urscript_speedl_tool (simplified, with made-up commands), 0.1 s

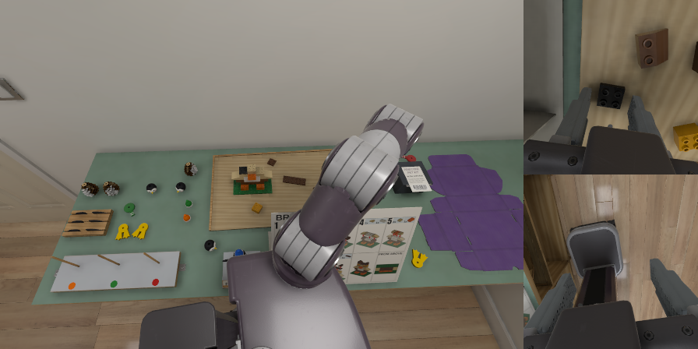R 388 629 -177, 0 100 0, 16 0 -99, 94. L 307 834 384, 0 100 0, -2 0 100, 48. Base. Head 81 57. Camera 868, 0 84 55, 100 0 0

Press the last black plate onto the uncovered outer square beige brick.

right: speedl(in_tool([0.000, 0.000, 0.000, 0.00, 0.00, 0.00]), a=5)
right: rq_move(0)
left: speedl(in_tool([-0.002, 0.001, 0.036, -0.07, 0.05, 0.03]), a=5)
left: rq_move(136)
set_base([0.000, 0.000, 0.00])
set_head([0.00, 0.00])
